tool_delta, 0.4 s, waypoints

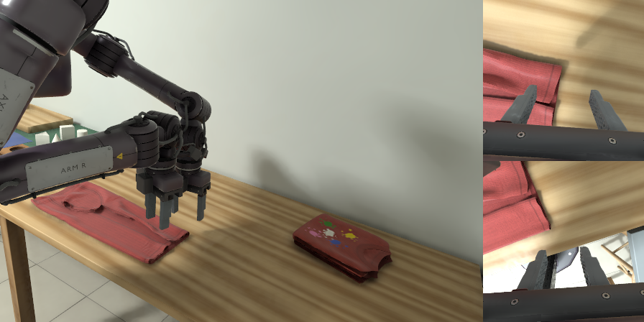R -139 429 684, 0 100 0, 72 1 -70, 43. L -88 492 831, 5 100 -3, 91 -6 -42, 70. Base. Camera 581, 4 37 93, 99 -12 0

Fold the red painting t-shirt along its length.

R500500500500500500500 L520487507507500509500 B500500500
